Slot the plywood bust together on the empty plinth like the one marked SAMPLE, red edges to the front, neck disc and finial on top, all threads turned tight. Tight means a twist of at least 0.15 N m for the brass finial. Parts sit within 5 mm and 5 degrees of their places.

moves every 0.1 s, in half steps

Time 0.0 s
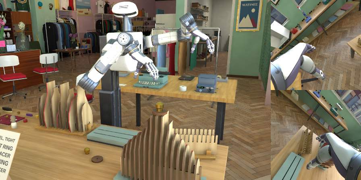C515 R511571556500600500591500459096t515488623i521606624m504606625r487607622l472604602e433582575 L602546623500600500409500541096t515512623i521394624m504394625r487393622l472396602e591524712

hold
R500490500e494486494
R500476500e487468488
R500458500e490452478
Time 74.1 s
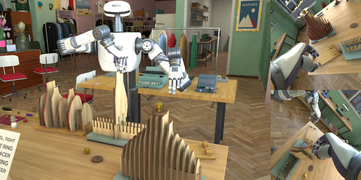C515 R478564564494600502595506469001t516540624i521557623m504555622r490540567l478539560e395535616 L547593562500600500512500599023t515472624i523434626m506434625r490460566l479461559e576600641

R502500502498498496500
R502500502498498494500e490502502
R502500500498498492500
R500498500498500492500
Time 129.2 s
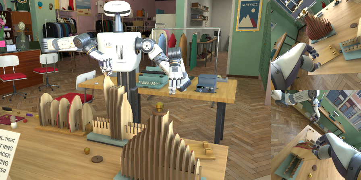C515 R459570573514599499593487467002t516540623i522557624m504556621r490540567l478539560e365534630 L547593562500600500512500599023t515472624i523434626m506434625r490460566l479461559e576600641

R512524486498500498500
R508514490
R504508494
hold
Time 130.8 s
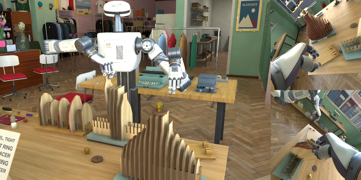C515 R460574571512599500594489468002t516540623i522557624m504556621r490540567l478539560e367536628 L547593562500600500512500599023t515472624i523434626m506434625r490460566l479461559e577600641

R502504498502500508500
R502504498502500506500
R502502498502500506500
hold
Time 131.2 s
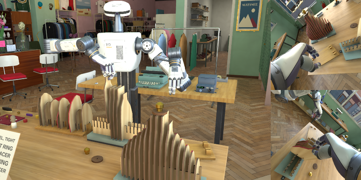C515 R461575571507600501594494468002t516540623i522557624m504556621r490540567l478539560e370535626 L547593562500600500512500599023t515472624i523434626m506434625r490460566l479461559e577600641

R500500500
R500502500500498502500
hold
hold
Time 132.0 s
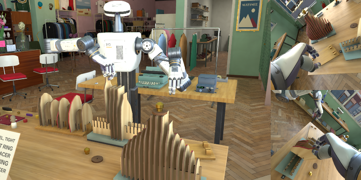C515 R460575571506600502595495469002t516540623i522557624m504556621r490540567l478539560e370535626 L547593562500600500512500599023t515472624i523434626m506434625r490460566l479461559e577600641

hold
R502500500
R506500500500502500500
R510502500
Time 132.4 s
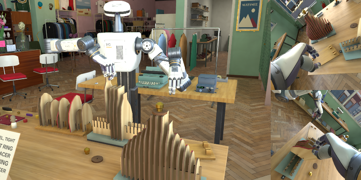C515 R461575571506600501595495468002t516540623i522557624m504556621r490540567l478539560e371535626 L547593562500600500512500599023t515472624i523434626m506434625r490460566l479461559e577600641

R510504498
R506508498
R502510500
R500512500
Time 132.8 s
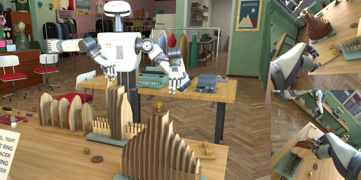C515 R462577570506600502595495468002t516540623i522557624m504556621r490540567l478539560e371535625 L547593562500600500512500599023t515472624i523434626m506434625r490460566l479461559e577600641

R498512500
R498512500
R500512500
R500512502
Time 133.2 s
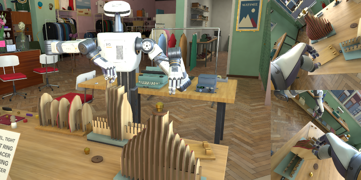C515 R462579570506600501594495468002t516540623i522557624m504556621r490540567l478539560e371537625 L547593562500600500512500599023t515472624i523434626m506434625r490460566l479461559e577600641

R498512502
R498510502
R498510500
R498510500
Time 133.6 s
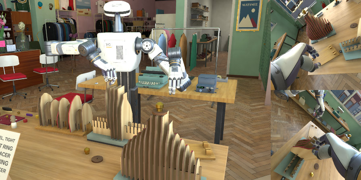C515 R462582571506600502594495468002t516540623i522557624m504556621r490540567l478539560e371538625 L547593562500600500512500599023t515472624i523434626m506434625r490460566l479461559e577600641

R498512500
R498512502e496502502
R500512502e498500502
R500512500e498502500
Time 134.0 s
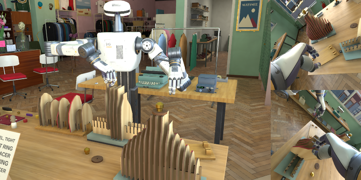C515 R462584571506600501594495468002t516540623i522557624m504556621r490540567l478539560e370539626 L547593562500600500512500599023t515472624i523434626m506434625r490460566l479461559e576599641

R500512500e500506500
R500510500e500506500
R500514500m500498499e500506500
R500500500
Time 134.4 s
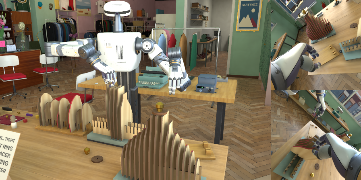C515 R462585571507600501594494468001t516540623i522557624m504556621r490540567l478539560e370539626 L547593563500600500512500599023t515472624i523434626m506434625r490460566l479461559e576600641

hold
Rm500497499
R500500500
Rm500498499
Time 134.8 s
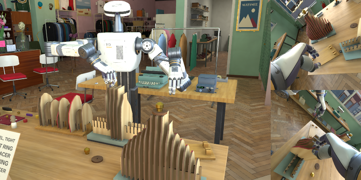C515 R462585571506600501594494468002t516540623i522558624m504557622r490540567l478539560e370539626 L547593562500600500512500599023t515472624i523434626m506434625r490460566l479461559e577600641

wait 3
R500498500
hold
hold
R502506498500502500500
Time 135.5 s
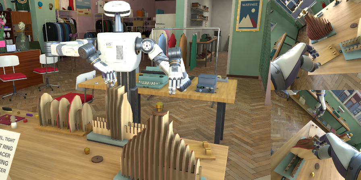C515 R462585571506600501594495468002t516541623i522558624m504557622r490540567l478539560e370539626 L547593562500600500512500599023t515472624i523434626m506434625r490460566l479461559e577600641

R504512498
R504516498
R502522500m500499500
hold
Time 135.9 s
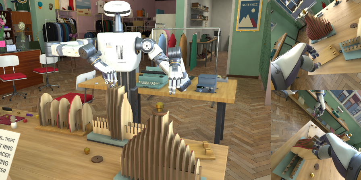C515 R462585570507600500594493467001t516541623i522558624m504556621r490540567l478539560e371540625 L547593563500600500512500599023t515472624i523434626m506434625r490460566l479461559e576600641

hold
R498518500
R498516500
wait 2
R498522500
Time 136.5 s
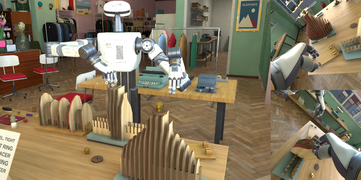C515 R462585570507600500594493467002t516541623i522558624m504557621r490540567l478539560e370540626 L547593563500600500512500599023t515472624i523434626m506434625r490460566l479461559e576600641

R496528502
R494532502
R494536502
R496538502506500504500
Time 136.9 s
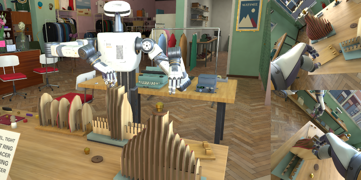C515 R462585571509600499594491467002t516541623i522558624m504557621r490540567l478539560e370541626 L547593563500600500512500599023t515472624i523434626m506434625r490460566l479461559e576600641

hold
hold
R496522500
R496508500
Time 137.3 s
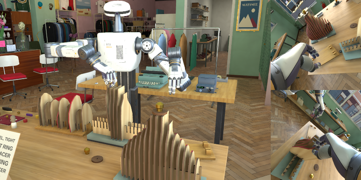C515 R462585571509600498594491467002t516541623i522558624m504557620r490540567l478539560e369541626 L547593563500600500512500599023t515472624i523434626m506434625r490460566l479461559e576600641

R498492500
R500476500m500499500
R500466500e504474498
R500464502
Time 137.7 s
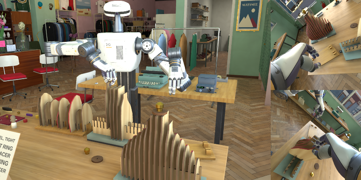C515 R462581571507600501594494467002t516541623i522558624m504558622r490540567l478539560e370538626 L547593562500600500512500599023t515472624i523434626m506434625r490460566l479461559e577600641

R500478502
hold
Rm500499500
hold
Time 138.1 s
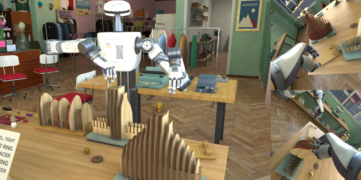C515 R461579571507600501594494467002t516541623i522558624m504558622r490540567l478539560e370536626 L547593562500600500512500599023t515472624i523434626m506434625r490460566l479461559e576599642

hold
hold
R504512500500506500500
R506526498500512500500
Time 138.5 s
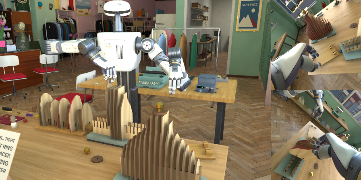C515 R462579571507600501594494465002t516541623i522558624m504559622r490540567l478539560e370536626 L547593562500600500512500599023t515472624i523434626m506434625r490460566l479461559e576599641

R506536498500510500500
R504534498500506500500
R502528500
R500522500
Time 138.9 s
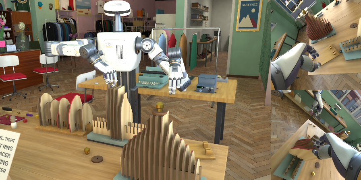C515 R463585570507600500592494461002t516541623i522558624m504558622r490540567l478539560e370539626 L547593562500600500512500599023t515472624i523434626m506434625r490460566l479461559e576599641

R498522502m500500501
hold
hold
hold
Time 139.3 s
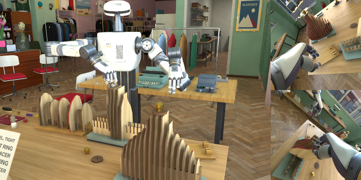C515 R463585570508600499592492461002t516541623i522558624m504558622r490540567l478539560e370539626 L547593563500600500512500599023t515472624i523434626m506434625r490460566l479461559e576599642

hold
R498518500
R498516500
hold
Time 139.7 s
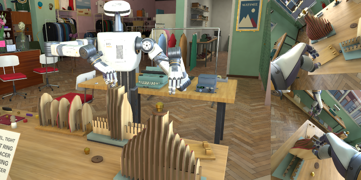C515 R463585570508600499592492461002t516541623i522558624m504558622r490540567l478539560e370539626 L547593563500600500512500599023t515472624i523434626m506434625r490460566l479461559e576599642

hold
R498522502504500504500
R496526502
R494532504504502504500
